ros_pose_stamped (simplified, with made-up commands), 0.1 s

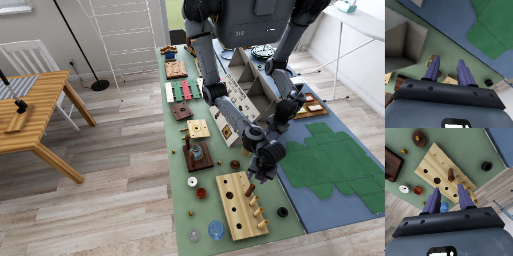R 552 -90 241, -1 0 -100, 58 81 0, 42. L 326 104 192, 1 0 -100, 92 40 1, 42. Base. Camera 812 -385 974, -62 8 -78, 17 98 -3
right_pose: {position: {x: 0.5522, y: -0.0895, z: 0.2414}, orientation: {x: -0.306, y: -0.952, z: 0.001, w: 0.004}}
right_gripper: {position: 0.0421}
left_pose: {position: {x: 0.3265, y: 0.1040, z: 0.1916}, orientation: {x: 0.547, y: 0.837, z: 0.002, w: 0.002}}
left_gripper: {position: 0.0422}
base: {forward: 0.0000, left: 0.0000, turn_left: 0.000}

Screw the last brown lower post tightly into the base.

right_pose: {position: {x: 0.5577, y: -0.0846, z: 0.2165}, orientation: {x: -0.283, y: -0.959, z: -0.003, w: -0.001}}
left_pose: {position: {x: 0.3259, y: 0.1037, z: 0.1914}, orientation: {x: 0.547, y: 0.837, z: 0.001, w: 0.002}}
base: {forward: 0.0000, left: -0.0002, turn_left: 0.000}
